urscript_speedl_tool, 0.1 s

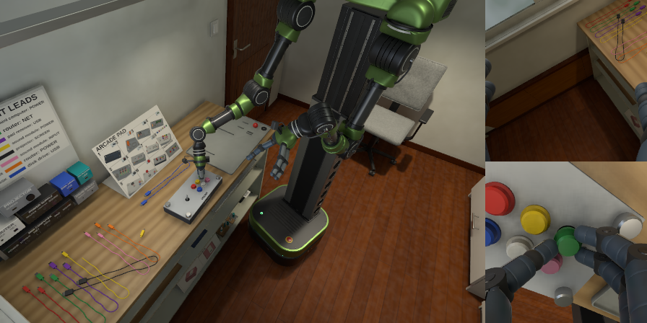R -138 1113 970, 1 100 6, -18 -6 98, 14, tips 0 -16 145, 12 16 146, -12 15 147. L 109 662 632, -61 53 -59, -49 34 81, 126, tips 0 75 145, 12 -75 147, -12 -74 146. Base. Camera 1184, 5 72 70, 100 -7 0

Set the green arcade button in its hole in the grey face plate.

speedl(in_tool([-0.001, -0.001, 0.024, 0.00, 0.00, 0.00]), a=5) # right
rq_move(255) # right
set_thumb([0.000, 0.000, 0.000]) # right
set_index([0.000, 0.000, 0.000]) # right
set_middle([0.000, 0.000, 0.000]) # right
speedl(in_tool([0.000, 0.000, 0.000, 0.00, 0.00, 0.00]), a=5) # left
rq_move(0) # left
set_thumb([0.000, 0.000, 0.000]) # left
set_index([0.000, 0.000, 0.000]) # left
set_middle([0.000, 0.000, 0.000]) # left
set_base([0.000, 0.000, 0.00])
